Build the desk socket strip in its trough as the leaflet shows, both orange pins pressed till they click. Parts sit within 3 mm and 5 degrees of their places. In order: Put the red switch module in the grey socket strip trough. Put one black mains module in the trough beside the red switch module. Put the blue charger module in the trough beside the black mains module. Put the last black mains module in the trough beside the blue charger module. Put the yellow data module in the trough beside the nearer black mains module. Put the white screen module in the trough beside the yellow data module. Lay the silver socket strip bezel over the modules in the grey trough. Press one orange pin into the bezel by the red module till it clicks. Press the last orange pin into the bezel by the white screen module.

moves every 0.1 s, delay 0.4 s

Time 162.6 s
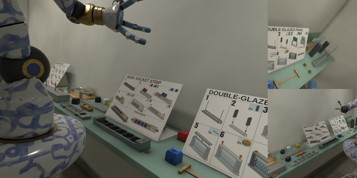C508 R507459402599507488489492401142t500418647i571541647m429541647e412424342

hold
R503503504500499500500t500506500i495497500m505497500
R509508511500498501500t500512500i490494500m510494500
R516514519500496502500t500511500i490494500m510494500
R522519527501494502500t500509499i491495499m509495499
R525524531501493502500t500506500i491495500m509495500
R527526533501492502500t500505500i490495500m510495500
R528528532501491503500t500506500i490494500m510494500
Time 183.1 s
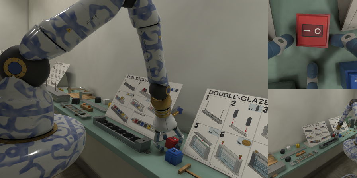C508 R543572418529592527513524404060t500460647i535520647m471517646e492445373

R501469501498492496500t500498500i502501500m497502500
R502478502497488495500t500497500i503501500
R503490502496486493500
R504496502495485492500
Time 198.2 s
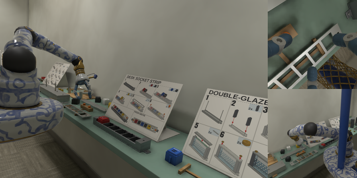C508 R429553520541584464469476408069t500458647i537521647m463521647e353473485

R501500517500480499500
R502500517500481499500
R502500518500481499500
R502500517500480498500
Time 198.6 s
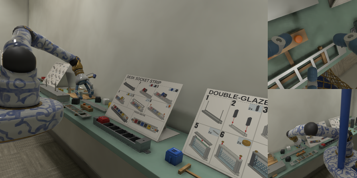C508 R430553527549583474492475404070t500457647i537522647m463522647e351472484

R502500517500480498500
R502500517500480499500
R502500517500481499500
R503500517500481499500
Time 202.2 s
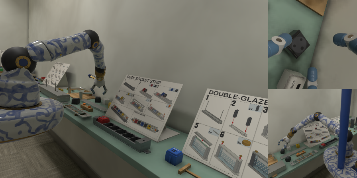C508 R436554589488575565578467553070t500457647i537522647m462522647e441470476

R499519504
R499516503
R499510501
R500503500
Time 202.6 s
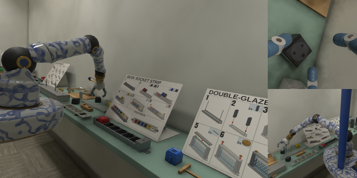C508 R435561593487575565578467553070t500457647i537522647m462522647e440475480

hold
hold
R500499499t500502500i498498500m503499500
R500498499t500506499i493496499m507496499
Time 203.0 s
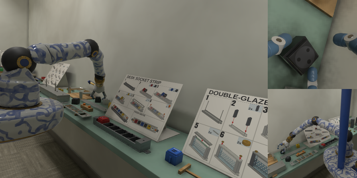C508 R435567594488575565578467553070t500457647i537522647m462522647e440480482

Rt500505500i496497500m504497500
Rt500505500i496498500m504497500
Rt500504500i496498500m504498500
Rt500505500i496498500m504498500
Rt500504500i496498500m504498500
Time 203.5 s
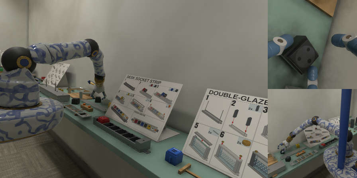C508 R435567594488575565578467553062t500461646i533519646m466520646e440480482

Rt500503499i496498499m504497499
Rt500505498i493496498m508495497
Rt500508498i491494497m511493496
Rt500508498
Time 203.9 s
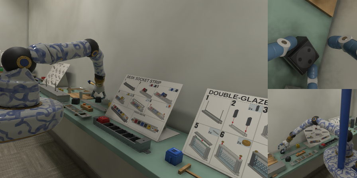C508 R435567594488575565578467553052t500466646i529517646m470517647e440480482

R500498499t500509498i494497498m510491497
R500488499m509489497
R501477498
R504468487500498500500m509488496
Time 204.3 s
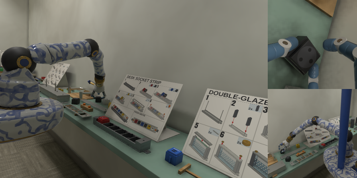C508 R435567594488575565578467553044t500468646i521512644m473518646e440480482

R507465474500496500500e517473471
R511471460500495500500e524474461
R513482451500494501500
R514487446500493501500
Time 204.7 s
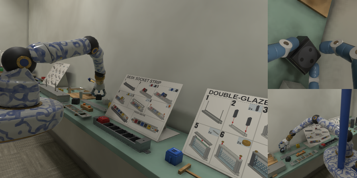C508 R435561593488575565578467553040t500469646i517510643m474519647e440477480

R515487445500493501500
R514487446499493501500m509487495
R514488446499493501500
R514488445499492501500
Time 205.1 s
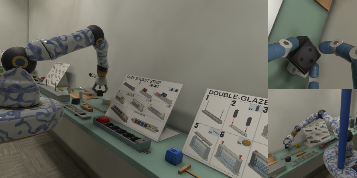C508 R440550576483574565574466558040t500469646i517510643m473519647e449466466

R515489445499492501500
R515492445500493501500
R515494445500493501500e511509444
R514496444500492501500e508512445
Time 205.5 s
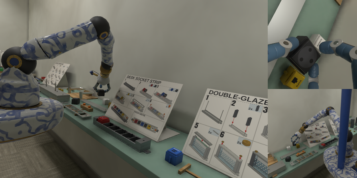C508 R447545553477574563568466565040t500468646i517510643m473518647e458460444

R515499444499492501500e504513446
R515502445499493501500e500514450
R515504445500493501500e498516451
R514506445500493501500m508487496e495517454
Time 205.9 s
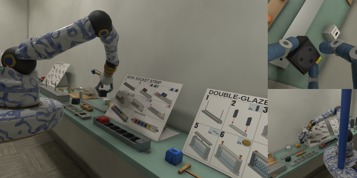C508 R453541530471574560562466571040t500468646i517510643m473518647e464461421

R514508445499492500500e493517457
R515510446499492500500e492517461
R515510446500493501500
R515511446500493501500
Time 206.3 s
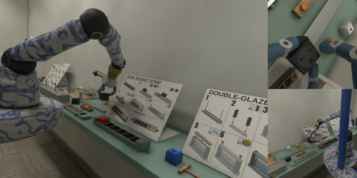C508 R460542506465574557555466577040t500468646i517510643m473518647e465466399

R514511446499493500500
R514510448499493500500
R513509451499494501500e489513478
R511508461499495501500e492512483
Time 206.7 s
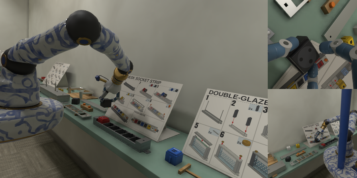C508 R467546483460574554547466582041t500468646i517510643m472517647e461473381

R507506473500496500500
R504503486
hold
hold
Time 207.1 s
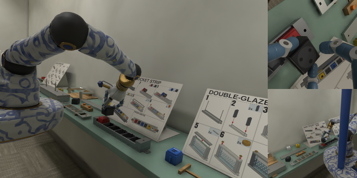C508 R473550462455574550539466586041t500468646i517510643m472517647e456478369

R500500500499500500500
R500501500
R503505500500501499500
R505509499501501499500m510488495
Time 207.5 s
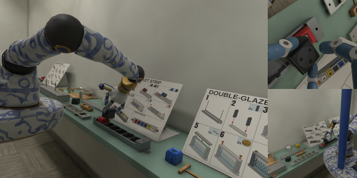C508 R475551457454574549537466587041t500468646i517510643m472517647e454480366

R504512499501501499500
R501514500
R500514501
R500512500
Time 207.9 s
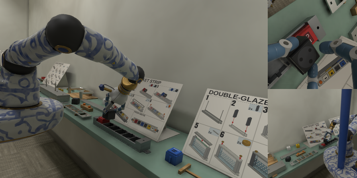C508 R476553457455575549537466586041t500468646i517510643m472517647e455480366

R500509500
R500507500
R500507500
R500509500
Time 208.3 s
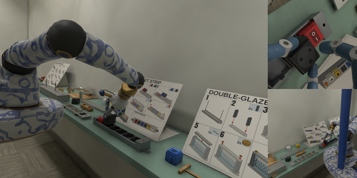C508 R476559457456575549538465586041t500468646i517510643m472517647e456484366

R500510500
R500511499
R500507500
hold
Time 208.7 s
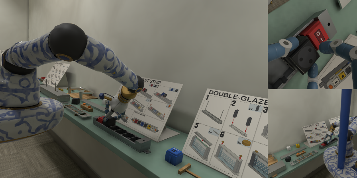C508 R476562457456575550538465586041t500468646i517510643m472517647e457485366

hold
hold
Rt500504499m505494498
Rt500499500m501500500
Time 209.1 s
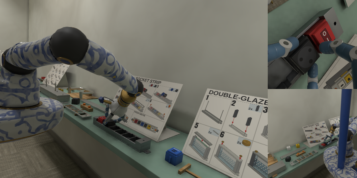C508 R476566457456575550538465586041t500468646i517510643m472517647e457488367

Ri501501500m499500500
Rt500499500i502501500m498501500
Rt500498500i503502500m498501500
Rt500497500m497501500
Rt500492500i513507502m493503499
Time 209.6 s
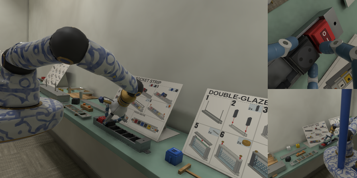C508 R476566457456575549538465586042t500467646i517510643m472518647e457487367

Ri514508503
Ri513507503
Ri508504502
hold
hold
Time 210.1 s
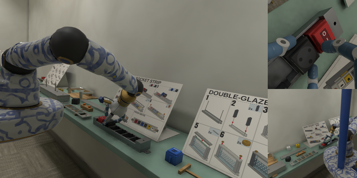C508 R476566457456575549538465586051t500463646i522513643m468519647e457487367

R500494500m500499500
R500483500e496494497
R502474498500503500500
R505469494501508500500
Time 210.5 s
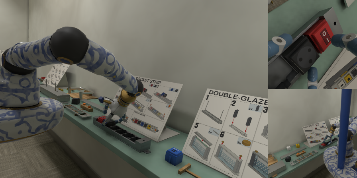C508 R476566457456575549538465586067t500458646i535520646m463522646e457487367

R508473490501513501500t500499500i502501500m500501500
R511485488501517501500
R513496487501519501500
R513500486501519501500
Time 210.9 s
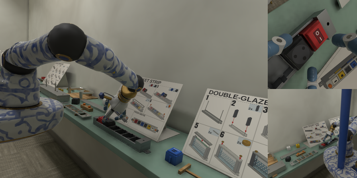C508 R477560457457575550539465585068t500458646i536521647m463521646e456484366

R512501487501519501500
R512501487501520500500
R513500487501520500500e480494487
R513500487501519500500e482495489
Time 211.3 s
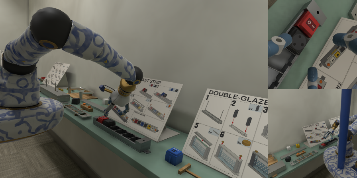C508 R482552452469574560558465574069t500457646i537521646m463522646e448478359

R513501487501519500500e483493491
R512501487501519500500e484492493
R512501487501520500500
R512500487501520500500
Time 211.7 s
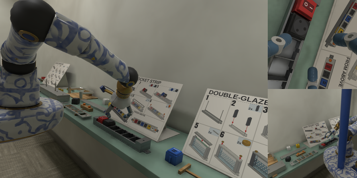C508 R488553447487573567577465554070t500457646i537521646m463522646e440476354

R512500488500519499500
R512501488500519499500
R513500488501519500500
R513500487501519500500
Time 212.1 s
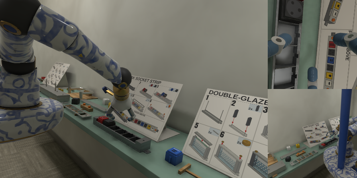C508 R494553442506572569589464529070t500457646i537521646m463522646e434473351

R513500488501520499500
R512501488500520499500
R512501488500519499500
R513500488501519499500
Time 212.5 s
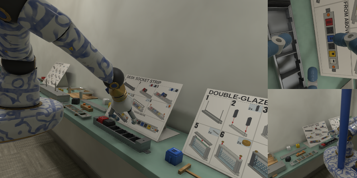C508 R500553437525571566593464503070t500457646i537521646m463522646e430466352

R513500488501520499500
R512500488500520499500
R512500489500519499500
R513501489500519499500
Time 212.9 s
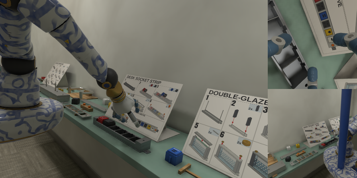C508 R506554431543570557590464477070t500457646i537521646m463522646e429458356

R513501489500520499500
R513500489499520499500
R514500488499520499500
R514500489500519499500
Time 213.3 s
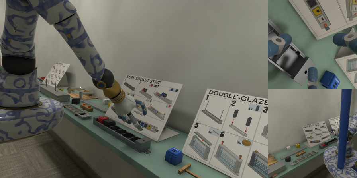C508 R512554426558569543579463451070t500457646i537521646m463522646e431451365

R513500489500519500500
R513500489500520500500
R514500490499520499500
R514500490499520499500
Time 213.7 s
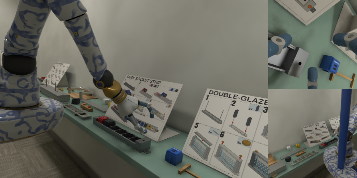C508 R518554421569568525562463431070t500457646i537521646m463522646e437445376

R514500490499520499500
R514501489499520499500
R514501490499519499500
R514501490500519500500
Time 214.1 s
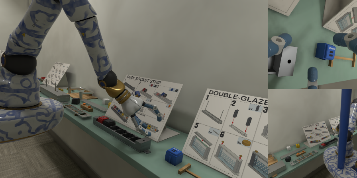C508 R524554415574567505540463416070t500457646i537521646m463522646e442443386

R514501490500519500500
R515501490499520499500
R515501490499520499500
R515501491499519499500e515514510
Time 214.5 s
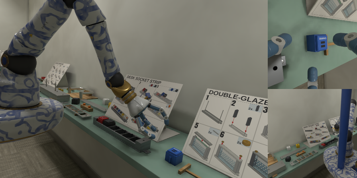C508 R531554410573566484514462408070t500457646i537521646m463522646e447444396

R514501490499519499500
R514501490499518499500
R512500492500515500500
R509500494500511500500
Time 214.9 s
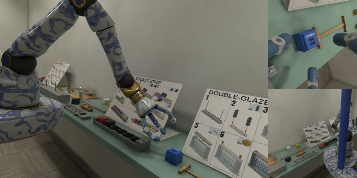C508 R537555405566565463487462408070t500457646i537521646m463522646e453448403

R505500497499507499500
R502500499
R500500500500501500500
hold
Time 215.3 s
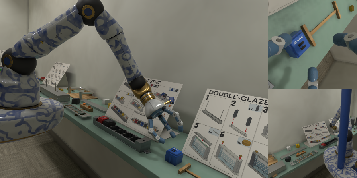C508 R542555400555565447463462415070t500457646i537521646m463522646e459454406

hold
R504507495500499500500
R507515491
R507520491
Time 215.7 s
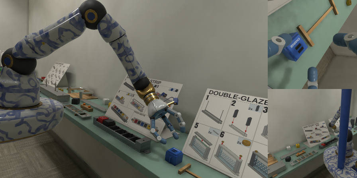C508 R543555399552564443458462418070t500457646i537521646m463522646e460456408

R505521494
R503519496
R502516498
R501509499
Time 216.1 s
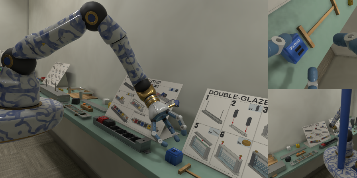C508 R545558397552564444458462418070t500457646i537521646m463522646e462459407

hold
hold
hold
Rt500505500i495497500m504497500
